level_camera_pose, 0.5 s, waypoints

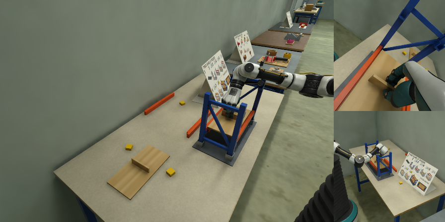R 334 552 794, 0 100 -7, -58 -5 -82, 3, tips 16 39 123, 23 57 125, 6 57 125, -10 43 56, -22 41 51. Base. Camera 679, 0 56 83, 100 0 0
R584638448500600493442495418003t500500500i500500500m500500500r500500500l500500500 B500500500

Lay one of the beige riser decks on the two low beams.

R584640448497600495443494418000t501516494i499490496m500492497
